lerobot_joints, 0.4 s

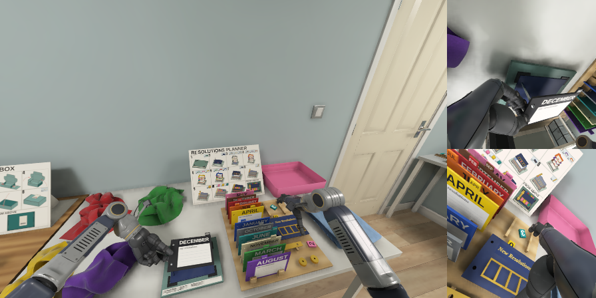R joints 69 50 -57 92 46 -79 0, 523 -397 76, 0 0 -100, 100 0 0, 96, tips 15 -36 106, 21 130 107, 4 130 108, -12 131 105, -30 123 86. L joints 35 64 -73 55 109 -100 76, 474 93 77, -56 -83 -3, -4 -1 100, 0, tips 16 -40 124, 24 -54 126, 7 -53 125, -10 -43 56, -22 -42 51. Torso joints 479. Base. Head -12 24. Camera 124 -20 615, 89 -19 -41, -21 -98 0
{"right_j1.pos": 69.2, "right_j2.pos": 50.3, "right_j3.pos": -57.0, "right_j4.pos": 92.0, "right_j5.pos": 46.1, "right_j6.pos": -79.1, "right_j7.pos": 0.0, "right_grip.pos": 100, "right_thumb_x.pos": 15.1, "right_thumb_y.pos": -36.3, "right_thumb_z.pos": 106.4, "right_index_x.pos": 20.9, "right_index_y.pos": 129.7, "right_index_z.pos": 106.8, "right_middle_x.pos": 3.7, "right_middle_y.pos": 130.0, "right_middle_z.pos": 108.3, "right_ring_x.pos": -12.2, "right_ring_y.pos": 130.8, "right_ring_z.pos": 104.9, "right_little_x.pos": -29.9, "right_little_y.pos": 122.8, "right_little_z.pos": 86.1, "left_j1.pos": 34.5, "left_j2.pos": 63.7, "left_j3.pos": -73.5, "left_j4.pos": 54.6, "left_j5.pos": 109.3, "left_j6.pos": -100.4, "left_j7.pos": 75.8, "left_grip.pos": 0, "left_thumb_x.pos": 15.9, "left_thumb_y.pos": -39.8, "left_thumb_z.pos": 124.0, "left_index_x.pos": 23.7, "left_index_y.pos": -54.4, "left_index_z.pos": 125.7, "left_middle_x.pos": 6.9, "left_middle_y.pos": -53.3, "left_middle_z.pos": 124.8, "left_ring_x.pos": -10.2, "left_ring_y.pos": -42.8, "left_ring_z.pos": 55.9, "left_little_x.pos": -22.1, "left_little_y.pos": -41.7, "left_little_z.pos": 50.9, "t1.pos": 479.2, "forward.pos": 0.0, "left.pos": 0.0, "turn_left.pos": 0.0, "pan.pos": -12.0, "tilt.pos": 24.0}

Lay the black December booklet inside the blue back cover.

{"right_j1.pos": 69.2, "right_j2.pos": 50.3, "right_j3.pos": -57.0, "right_j4.pos": 92.0, "right_j5.pos": 46.1, "right_j6.pos": -79.1, "right_j7.pos": 0.0, "right_grip.pos": 100, "right_thumb_x.pos": 14.9, "right_thumb_y.pos": -36.7, "right_thumb_z.pos": 106.3, "right_index_x.pos": 20.9, "right_index_y.pos": 129.7, "right_index_z.pos": 106.7, "right_middle_x.pos": 3.7, "right_middle_y.pos": 130.2, "right_middle_z.pos": 108.2, "right_ring_x.pos": -12.1, "right_ring_y.pos": 130.9, "right_ring_z.pos": 104.8, "right_little_x.pos": -30.5, "right_little_y.pos": 125.0, "right_little_z.pos": 82.8, "left_j1.pos": 33.2, "left_j2.pos": 65.1, "left_j3.pos": -75.9, "left_j4.pos": 55.4, "left_j5.pos": 105.4, "left_j6.pos": -99.5, "left_j7.pos": 79.2, "left_grip.pos": 0, "left_thumb_x.pos": 17.0, "left_thumb_y.pos": -56.4, "left_thumb_z.pos": 117.6, "left_index_x.pos": 21.6, "left_index_y.pos": -45.2, "left_index_z.pos": 121.6, "left_middle_x.pos": 5.4, "left_middle_y.pos": -46.4, "left_middle_z.pos": 121.9, "left_ring_x.pos": -10.4, "left_ring_y.pos": -43.1, "left_ring_z.pos": 55.8, "left_little_x.pos": -21.7, "left_little_y.pos": -41.6, "left_little_z.pos": 50.8, "t1.pos": 479.2, "forward.pos": 0.0, "left.pos": 0.0, "turn_left.pos": 0.0, "pan.pos": -12.0, "tilt.pos": 24.0}
